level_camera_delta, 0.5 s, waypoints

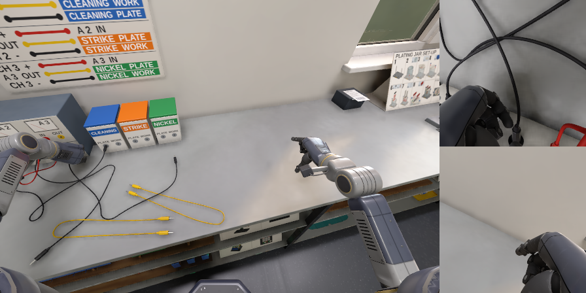R 277 474 422, -15 87 47, 0 -48 88, 72, tips 15 -12 123, 16 105 124, 6 44 74, -10 40 66, -21 39 60. L -606 532 478, -57 46 68, -70 -71 -10, 9, tips 18 -30 107, 18 -65 108, 6 -44 74, -10 -41 65, -21 -39 59. Base. Head 0 46. Camera 582, 0 72 70, 100 0 0

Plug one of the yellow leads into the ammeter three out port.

R500499499500500500499t500500500i500500500m500500501r500500501l500500500 L561465426483498478501t500500500i500500500m500500500r500501501l500500500 B500500500 E500500
